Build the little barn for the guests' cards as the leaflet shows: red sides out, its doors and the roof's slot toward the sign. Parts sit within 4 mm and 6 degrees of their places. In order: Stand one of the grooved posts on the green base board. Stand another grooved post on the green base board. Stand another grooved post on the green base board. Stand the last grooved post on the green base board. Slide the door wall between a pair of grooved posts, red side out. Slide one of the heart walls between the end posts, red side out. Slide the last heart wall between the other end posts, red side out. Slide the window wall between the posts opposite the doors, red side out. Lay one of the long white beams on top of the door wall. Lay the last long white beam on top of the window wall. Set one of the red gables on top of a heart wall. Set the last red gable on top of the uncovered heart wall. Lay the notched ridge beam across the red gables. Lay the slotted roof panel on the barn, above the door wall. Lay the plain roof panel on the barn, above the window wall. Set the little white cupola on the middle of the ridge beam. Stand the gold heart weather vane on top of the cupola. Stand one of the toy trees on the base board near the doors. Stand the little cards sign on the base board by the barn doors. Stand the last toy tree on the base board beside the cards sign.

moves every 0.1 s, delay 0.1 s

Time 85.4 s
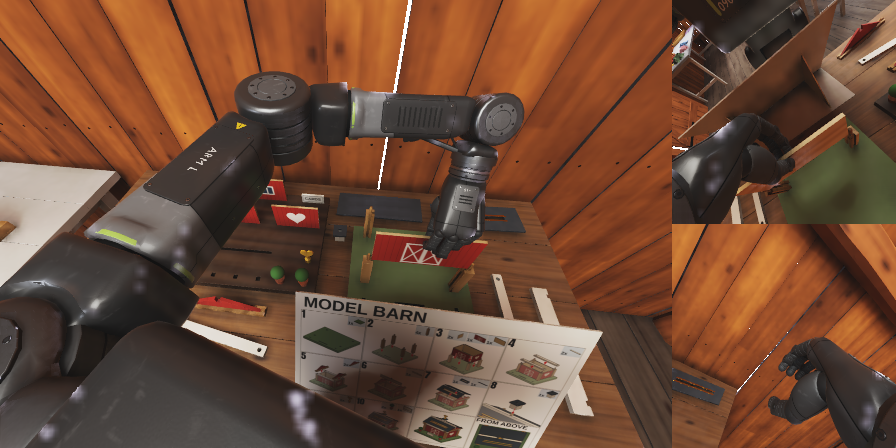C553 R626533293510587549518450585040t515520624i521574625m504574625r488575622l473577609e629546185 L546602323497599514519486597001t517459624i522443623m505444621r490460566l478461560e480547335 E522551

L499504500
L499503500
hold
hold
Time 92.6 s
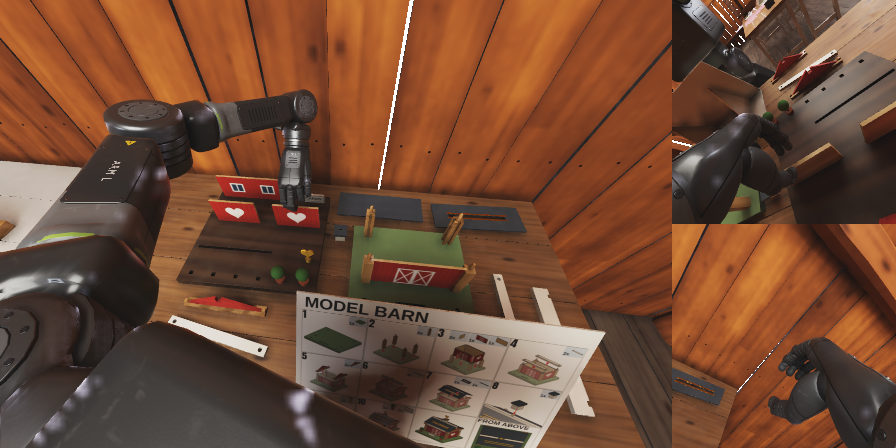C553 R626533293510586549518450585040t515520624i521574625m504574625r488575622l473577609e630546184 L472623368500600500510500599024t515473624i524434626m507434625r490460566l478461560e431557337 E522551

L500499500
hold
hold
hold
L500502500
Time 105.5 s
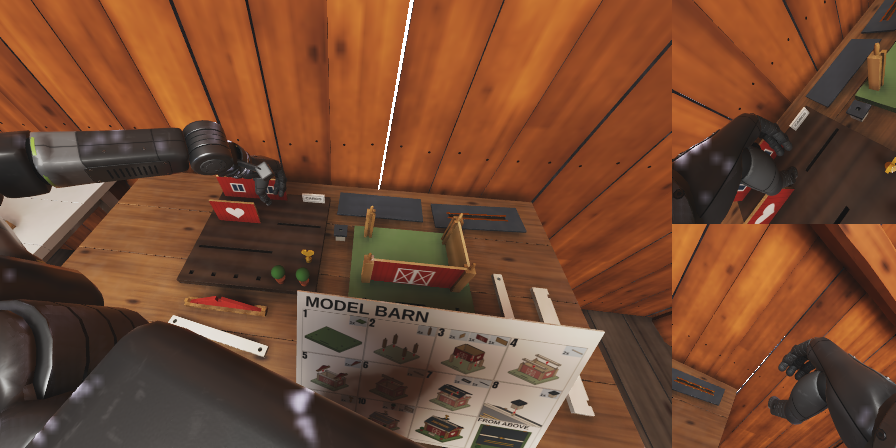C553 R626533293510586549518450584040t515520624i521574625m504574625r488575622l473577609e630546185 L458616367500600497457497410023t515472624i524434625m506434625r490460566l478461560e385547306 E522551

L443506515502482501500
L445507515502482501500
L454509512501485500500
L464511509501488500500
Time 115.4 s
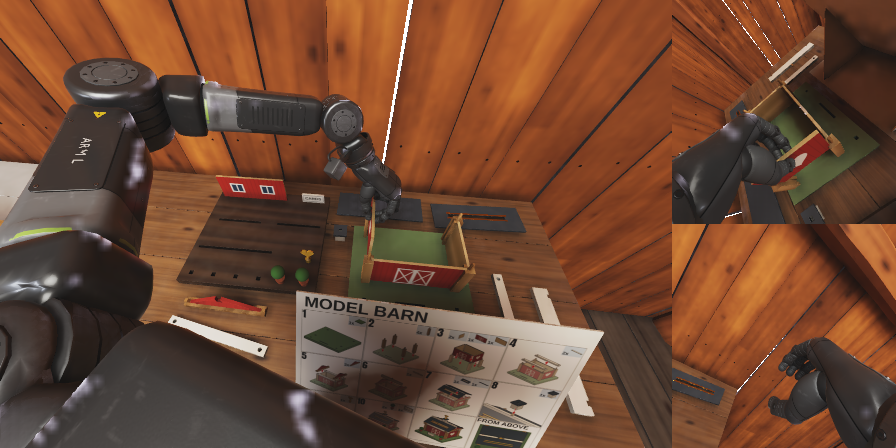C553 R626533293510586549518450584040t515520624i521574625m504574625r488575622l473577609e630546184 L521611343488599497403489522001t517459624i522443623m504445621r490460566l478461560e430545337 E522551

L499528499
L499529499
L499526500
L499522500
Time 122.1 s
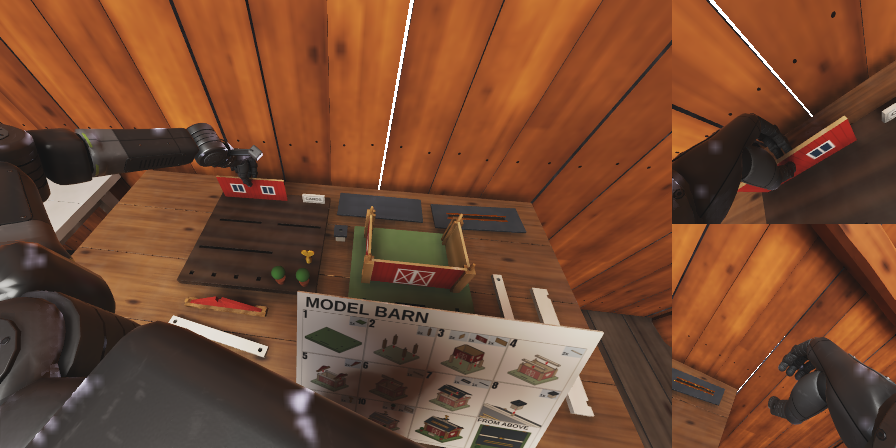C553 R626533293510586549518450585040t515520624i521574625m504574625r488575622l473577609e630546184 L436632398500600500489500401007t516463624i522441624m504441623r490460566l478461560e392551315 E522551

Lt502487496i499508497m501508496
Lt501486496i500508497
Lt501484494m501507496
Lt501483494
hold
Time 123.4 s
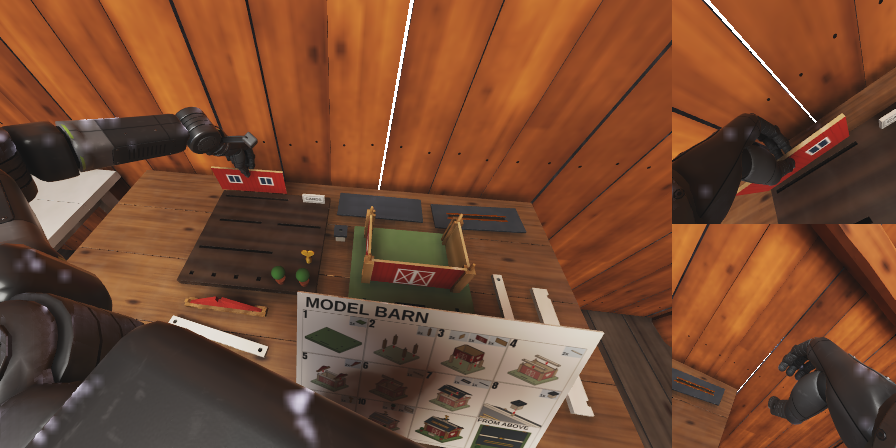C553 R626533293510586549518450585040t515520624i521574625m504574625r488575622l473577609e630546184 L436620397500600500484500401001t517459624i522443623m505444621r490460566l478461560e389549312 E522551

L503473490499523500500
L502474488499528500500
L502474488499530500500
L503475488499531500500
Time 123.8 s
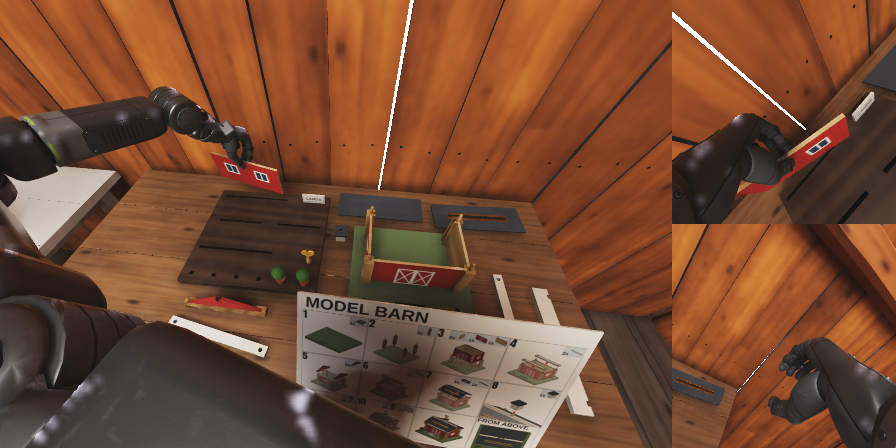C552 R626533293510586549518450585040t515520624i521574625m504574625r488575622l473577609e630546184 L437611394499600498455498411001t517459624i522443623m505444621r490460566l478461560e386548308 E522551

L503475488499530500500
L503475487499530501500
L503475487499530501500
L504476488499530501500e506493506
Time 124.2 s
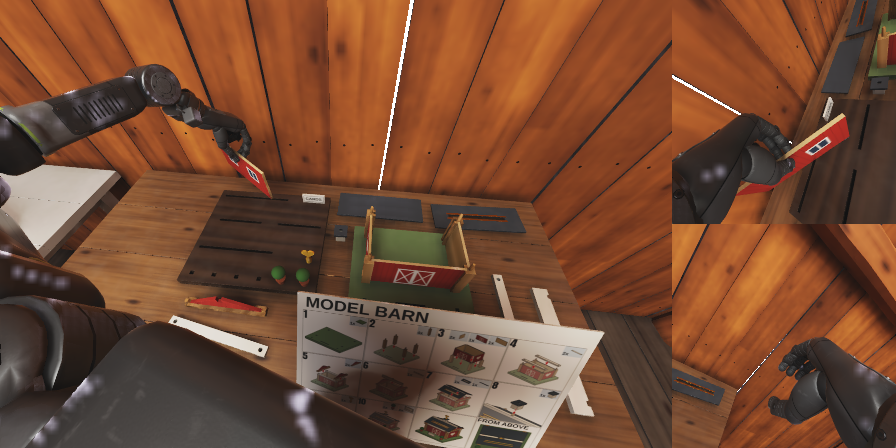C552 R626533293510586549518450584040t515520624i521574625m504574625r488575622l473577609e630546184 L438600388498600498420497440001t517459624i522443623m505444621r490460566l478461560e386547307 E522551

L504476488499531500500e508491508
L503476488499529501500
L502478489499527501500
L502482492499520501500
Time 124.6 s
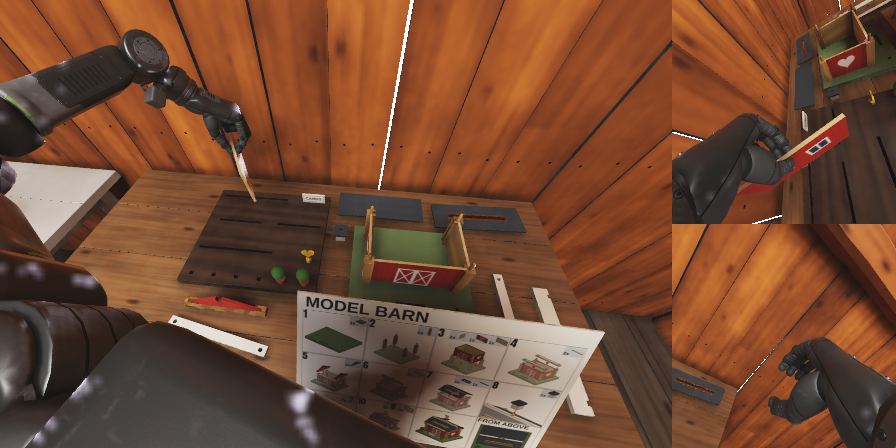C553 R626533293510586549518450585040t515520624i521574625m504574625r488575622l473577609e630546184 L439592384496600498404496472001t517459624i522443623m505444621r490460566l478461560e388544309 E522551

L502489494499514500500
L501494497500507500500
hold
hold
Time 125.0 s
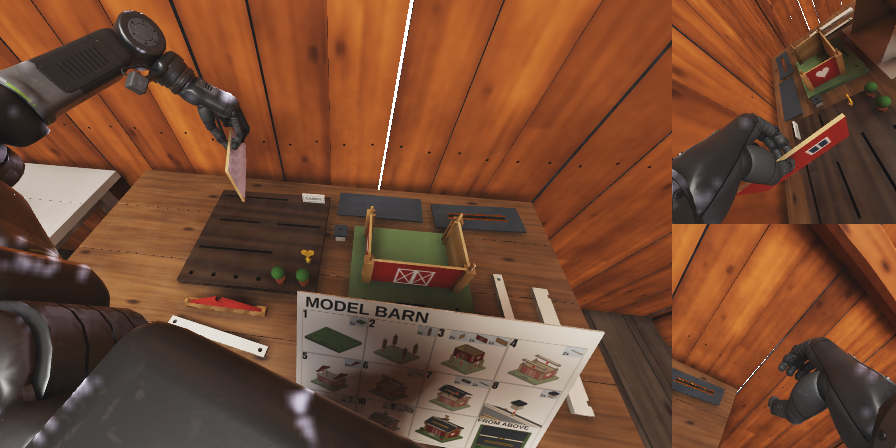C553 R626533293510586549518450584040t515520624i521574625m504574625r488575622l473577609e630546184 L439588381496600498401496489001t517459624i522443623m505444621r490460566l478461560e390543312 E522551

B500499499
B501496492
B502489480
B502481465
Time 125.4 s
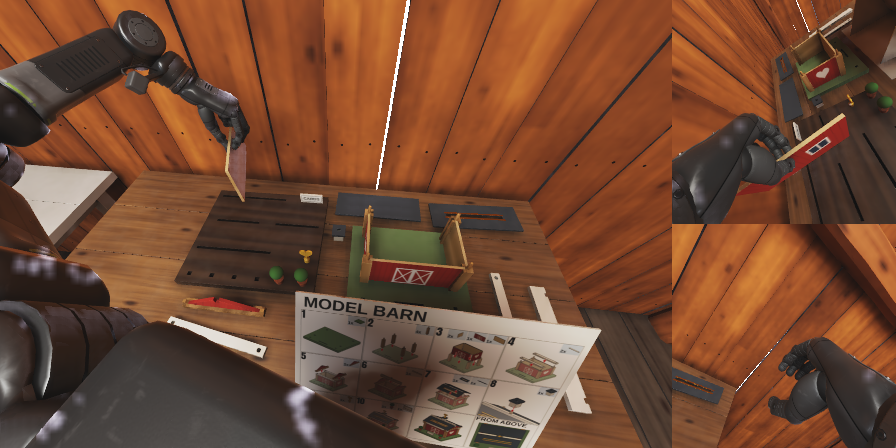C553 R626533293511586549518450585040t515520624i521574625m504574625r488575622l473577609e631546185 L439588382496600498401496489001t517459624i522443623m505444621r490460566l478461560e390543311 E522551

B503473451
L505497498500500501500 B503467440
L503498499 B504463433
B504461429
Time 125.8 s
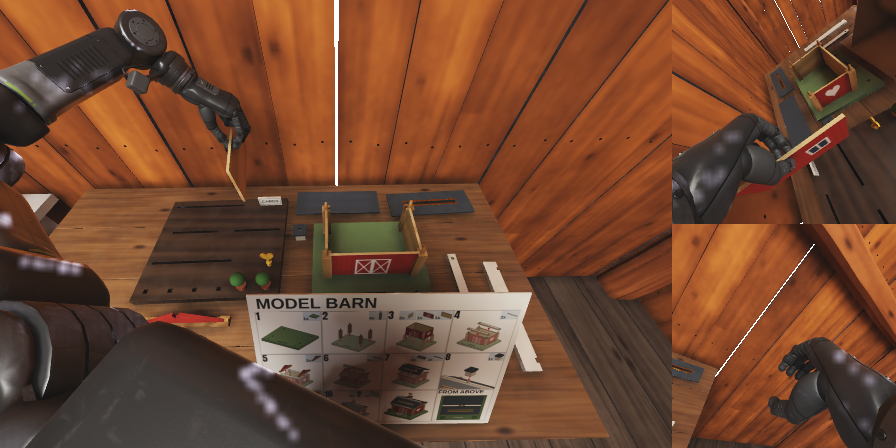C553 R627533293510587549519450585040t515520624i521574625m504574625r488575622l473577609e630546183 L440588381495600498401495488001t517459624i522443623m505444621r490460566l478461560e390543312 E522551

B503460427
B503462429
B503465435
B503469442
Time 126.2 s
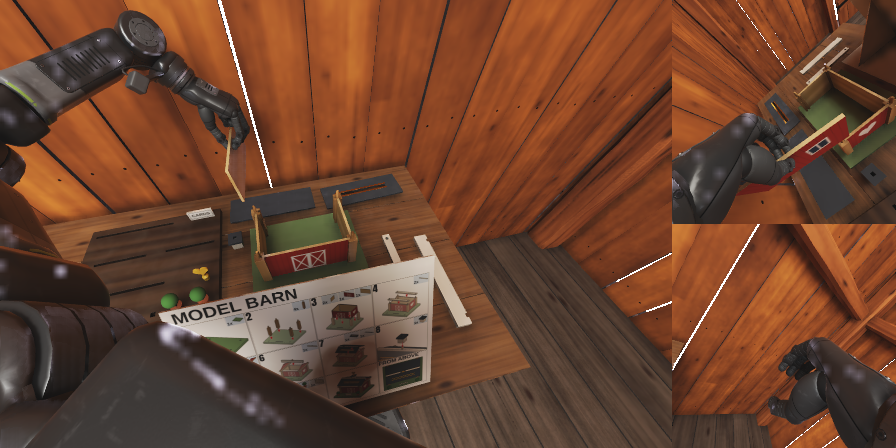C553 R626533293510586549518450584040t515520624i521574625m504574625r488575622l473577609e630546184 L439588382495600498401495488001t517459624i522443623m505444621r490460566l478461560e389543312 E522551

B503474453
B502481465
B501490480
hold
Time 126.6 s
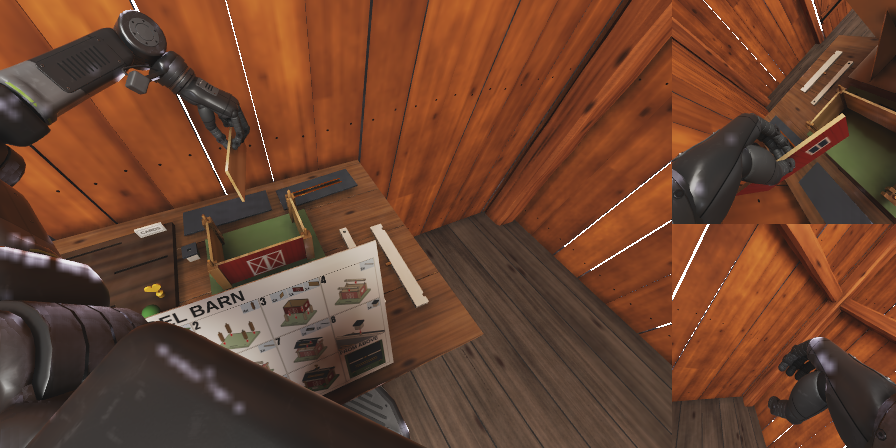C553 R626533293510586549519450584040t515519624i521574625m504574625r488575622l473577609e629546186 L439588382495600498401495488001t517459624i522443623m505444621r490460566l478461560e387543312 E522551

hold
hold
hold
hold
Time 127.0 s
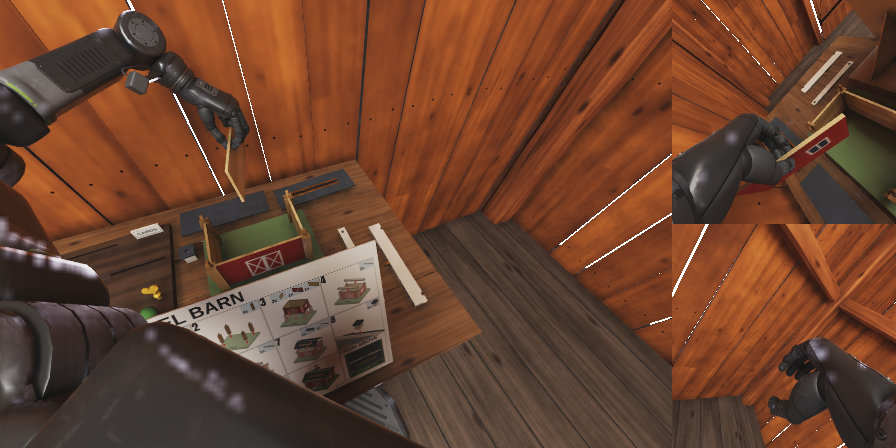C553 R626533293511586549518450585040t515520624i521574625m504574625r488575622l473577609e631546184 L439588381496600498401495488001t517459624i522443623m505444621r490460566l478461560e391543312 E522551

hold
hold
hold
hold
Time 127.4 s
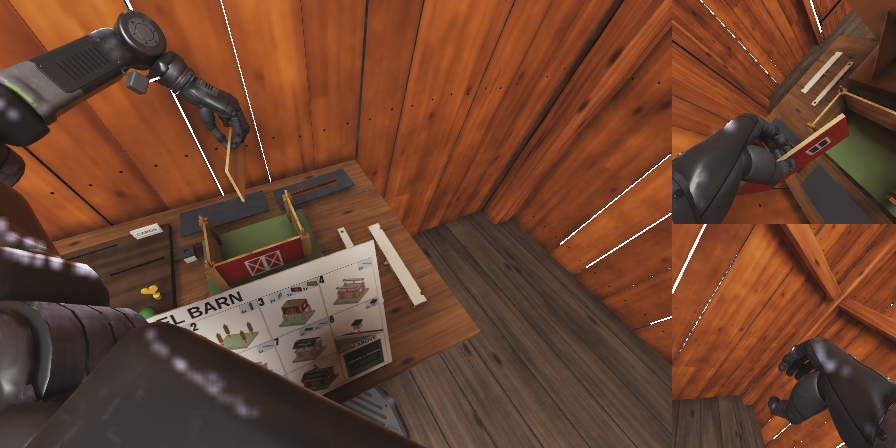C553 R626533293510586549518450584040t515520624i521574625m504574625r488575622l473577609e630546184 L439588382495600498401495488001t517459624i522443623m505444621r490460566l478461560e390543312 E522551

L500500499500504500500
L501500496500508500500
L502500493500515500500
L502500491500520501500
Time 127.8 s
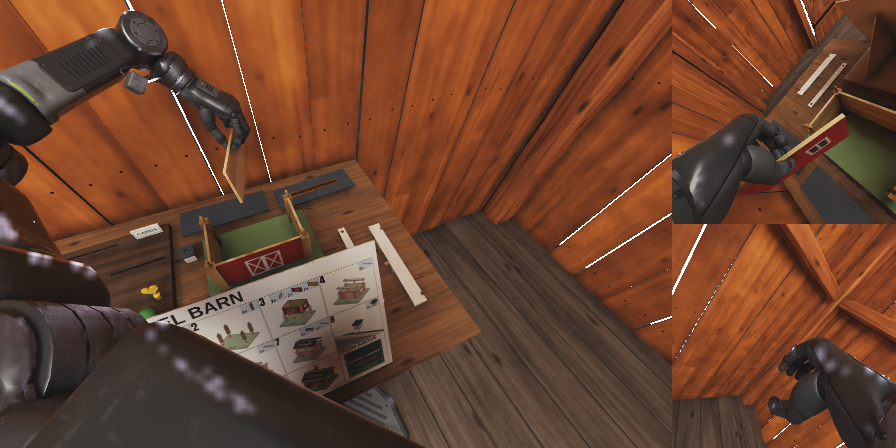C553 R626533293511586549518450585040t515520624i521574625m504574625r488575622l473577609e630546184 L439588380495600499400495499001t517459624i522443623m505444621r490460566l478461560e391543313 E522551

L503501489500525501500
L503501488499527501500
L502501487499529501500
L502501487500529501500
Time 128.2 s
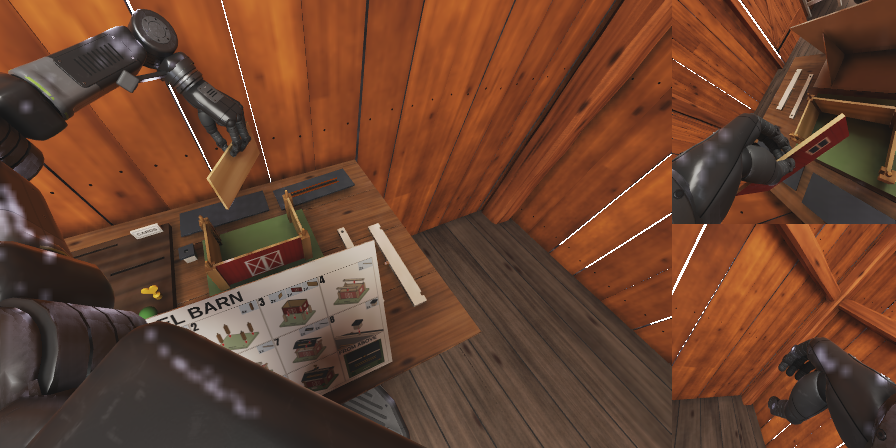C553 R626533293511586549518450585040t515520624i521574625m504574625r488575622l473577609e630546184 L440589376494600500405494530001t517459624i522443623m505444621r490460566l478461560e393543316 E522551

L503502487500528501500e509496507
L503501487500528501500
L503501487500529501500
L502501487500528501500
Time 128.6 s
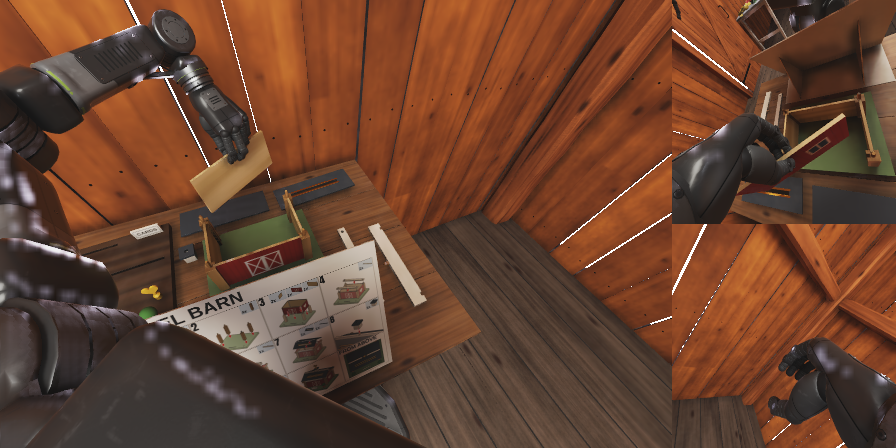C553 R626533293510586549518450585040t515520624i521574625m504574625r488575622l473577609e630546184 L441590371493600504427493568001t517459624i522443623m505444621r490460566l478461560e398542320 E522551

L502502488500528501500
L502502488500527501500
L502504490501523501500e505497504
L502506491501518500500
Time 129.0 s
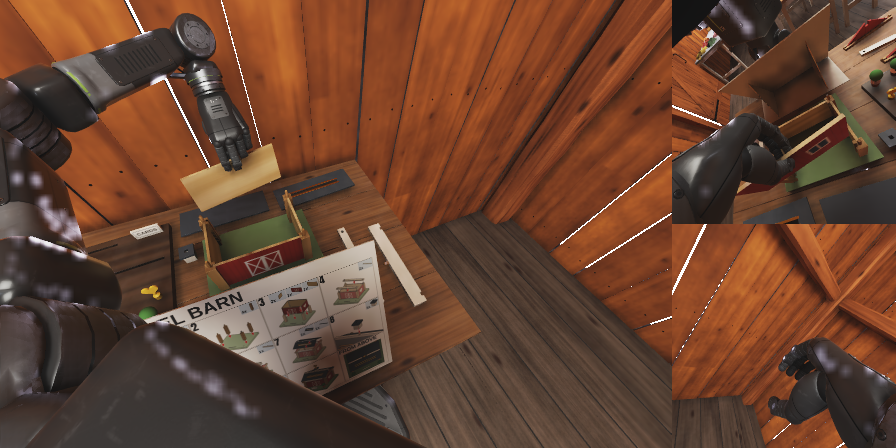C553 R626533293510587549518450585040t515520624i521574625m504574625r488575622l473577609e630546184 L442591366494600506454492588001t517459624i522443623m505444621r490460566l478461560e400542321 E522551

L501507494500512500500
L500506497499507500500
L500504499
L500501500
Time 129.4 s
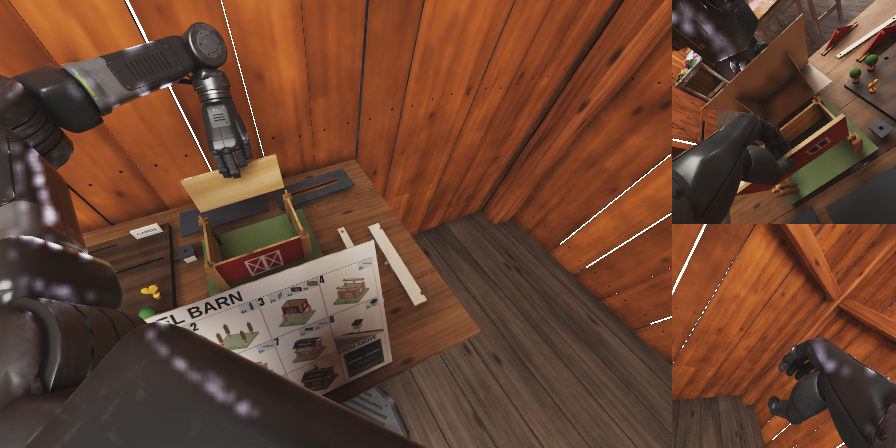C553 R626533293510586549518450584040t515520624i521574625m504574625r488575622l473577609e630546184 L442593364495600507468492594001t517459624i522443623m505444621r490460566l478461560e400542322 E522551

hold
hold
L500502500502499502500
L500506499504499504500
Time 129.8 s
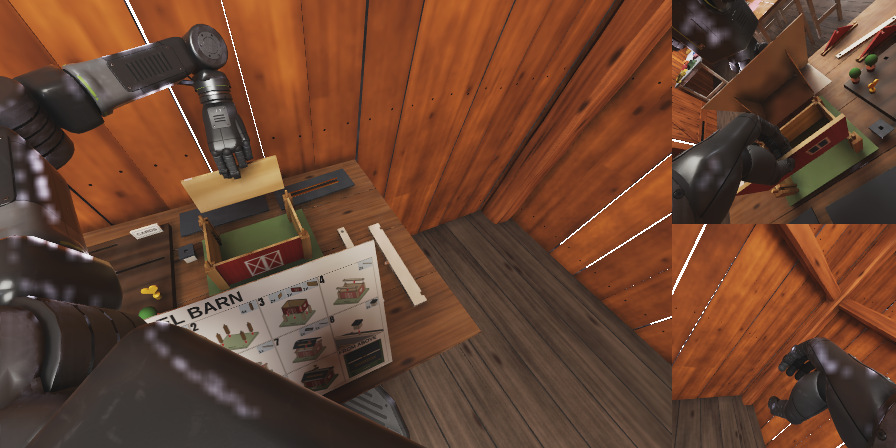C553 R626533293510586549518450585040t515520624i521574625m504574625r488575622l473577609e630546184 L442594364495600507467492594001t517459624i522443623m505444621r490460566l478461560e401542322 E522551

L500510499
L500512499
L500513500
L500513500
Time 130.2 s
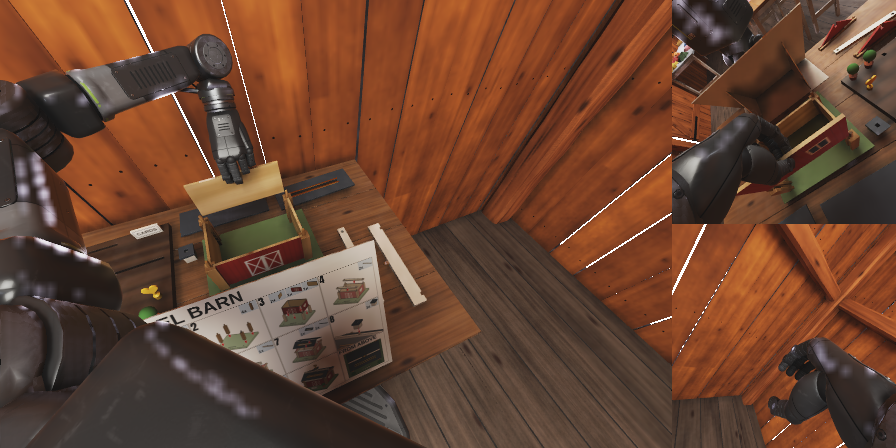C553 R626533293510586549518450585040t515520624i521574625m504574625r488575622l473577609e630546184 L442599364491599510467487594001t517459624i522443623m505444621r490460566l478461560e400544322 E522551

L500508500
hold
hold
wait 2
L500501500
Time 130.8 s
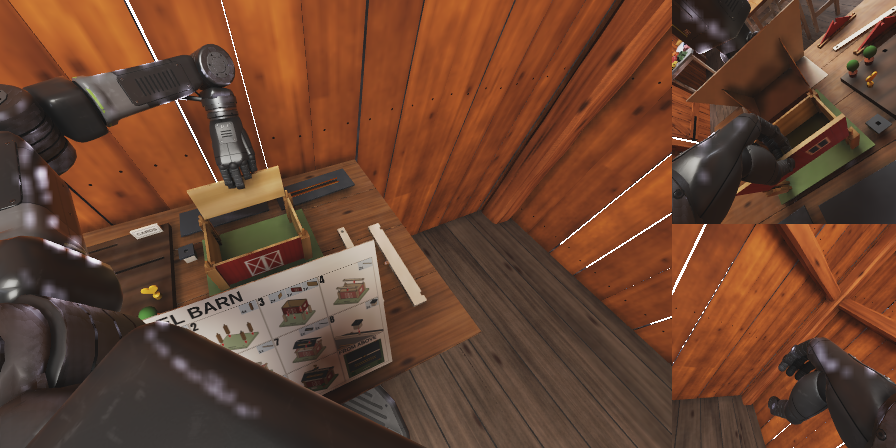C553 R626533293510586549518450585040t515520624i521574625m504574625r488575622l473577609e630546184 L442601364491599510467487594001t517459624i522443623m505444621r490460566l478461560e400544322 E522551

L500503500500500501500
L500504500
L500504500
L500505500
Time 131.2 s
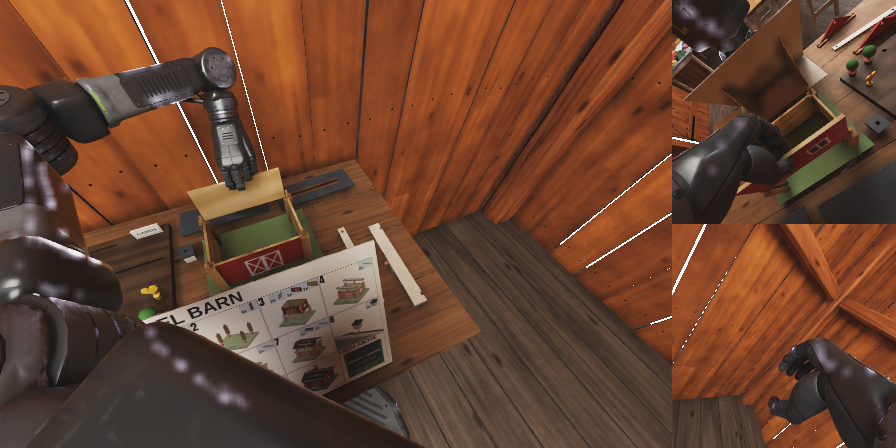C553 R626533293510586549518450585040t515520624i521574625m504574625r488575622l473577609e630546184 L442603364490599510467487594001t517459624i522443623m505444621r490460566l478461560e400545322 E522551

L500504500
L500502500
hold
hold
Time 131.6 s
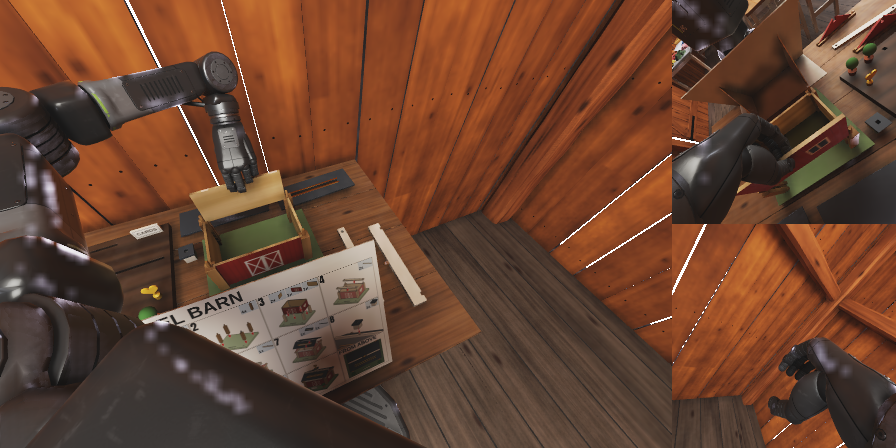C553 R626533293510586549518450585040t515520624i521574625m504574625r488575622l473577609e630546184 L442604364490599510467487594001t517459624i522443623m505444621r490460566l478461560e400545322 E522551

L500504500
L500510500
L500519500
L500524500e502505502
L500528500e502505501
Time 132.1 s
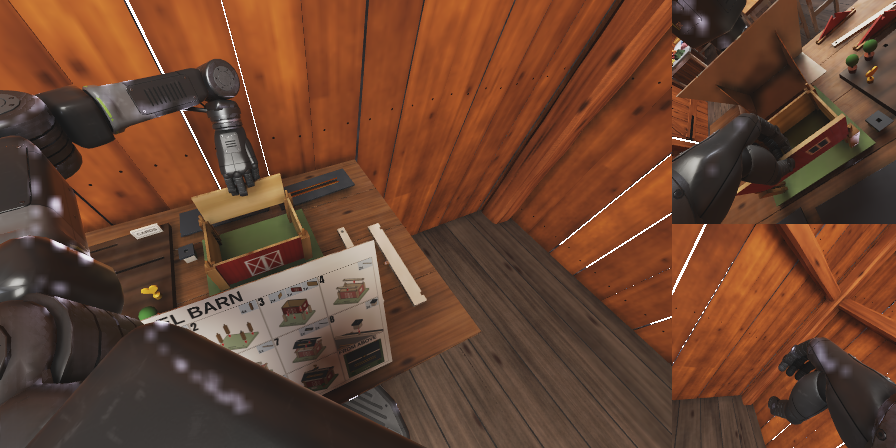C553 R626533293510586549518450584040t515520624i521574625m504574625r488575622l473577609e630546184 L442609364490599510467487594001t517459624i522443623m505444621r490460566l478461560e401547323 E522551

L500528500
L500528499
L501526499500500499500
L501521500
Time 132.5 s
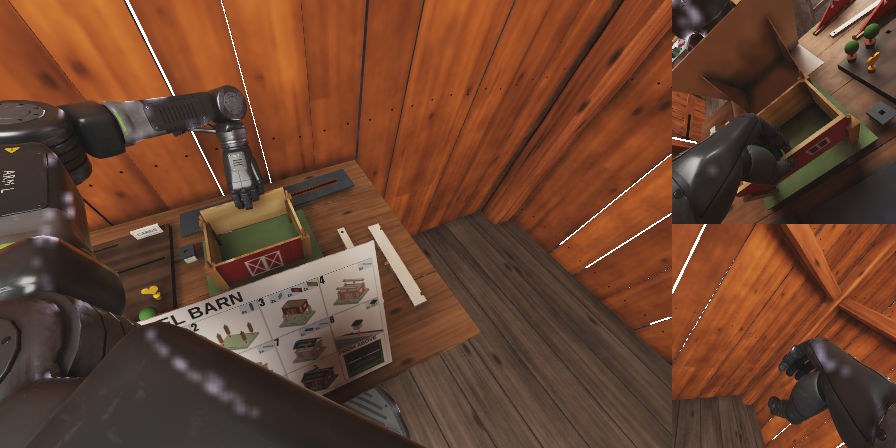C553 R626533293510587549518450585040t515520624i521574625m504574625r488575622l473577609e630546184 L442620364490599510467487594001t517459624i522443623m505444621r490460566l478461560e402550324 E522551

L500516500
L500511500
L500506500
L500502500
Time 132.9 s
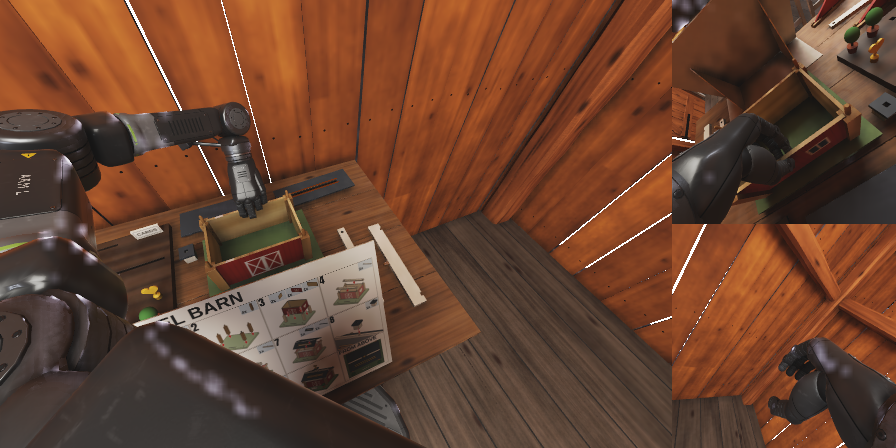C553 R626533293510587549518450585040t515520624i521574625m504574625r488575622l473577609e630546184 L442628364491599510467488594001t517459624i522443623m505444621r490460566l478461560e403553324 E522551

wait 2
Lt500492497i500504498m500503498
Lt500499500i500501500m500501500
Lt500501500i500499500m500499500
Lt500501500i500498500m500498500
Lt500501499i500497500m500497500
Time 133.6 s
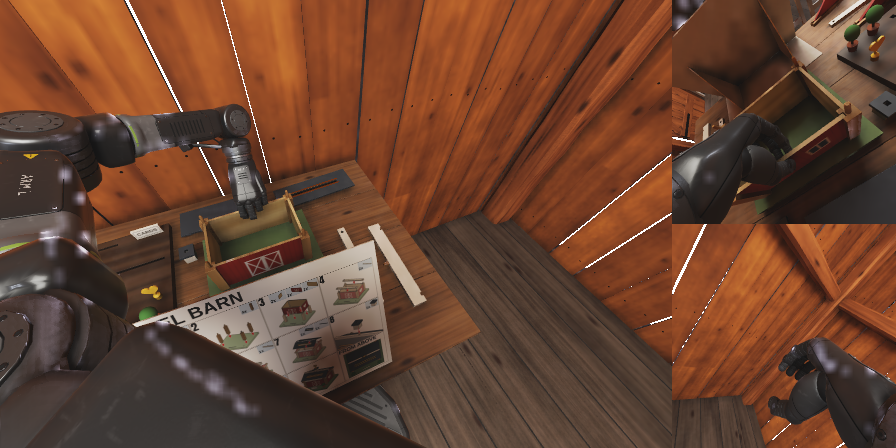C552 R626533293510586549518450585040t515520624i521574625m504574625r488575622l473577609e630546184 L442628364491599510467487594003t517462625i522442623m505444621r490460566l478461560e403553324 E522551

Lt500502499i500497500m500497500
Lt499514500i500489502m500489503
Lt499517501i501485502m501484504
Lt499515501
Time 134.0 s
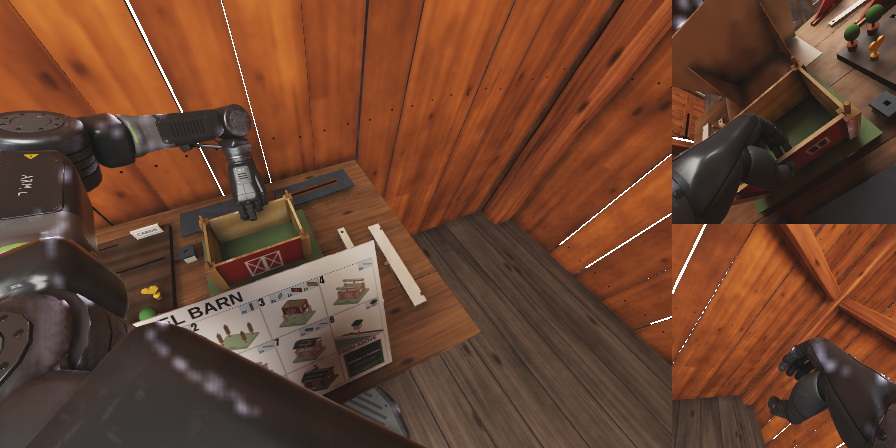C553 R626533293510586549518450585040t515520624i521574625m504574625r488575622l473577609e630546184 L442628364491599510467487594017t516468624i522435624m505436622r490460566l478461560e403553324 E522551

Lt499508500i501494501m501493502
Li501500501m501499501
Li500501500
Li500501500
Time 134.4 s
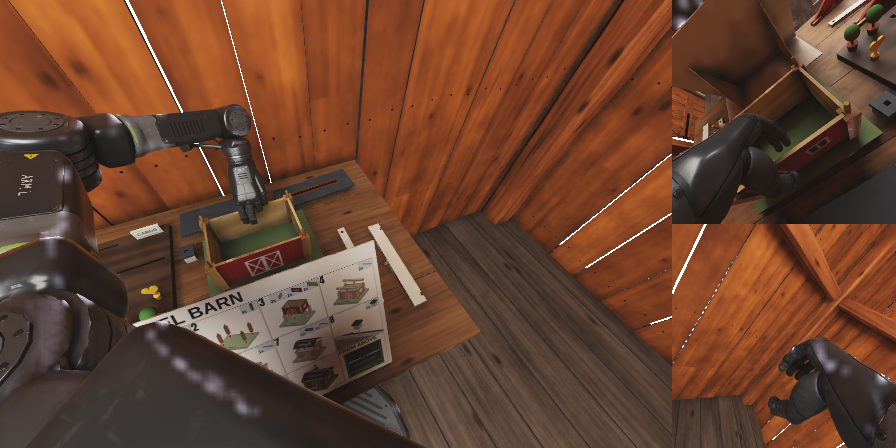C553 R626533293510586549518450585040t515520624i521574625m504574625r488575622l473577609e630546184 L442628364491599510467487594038t515480624i524427625m506427625r490460566l478461560e403553324 E522551

hold
L500497500
L500493500
L500486500
L500479500
L504475501500502500500
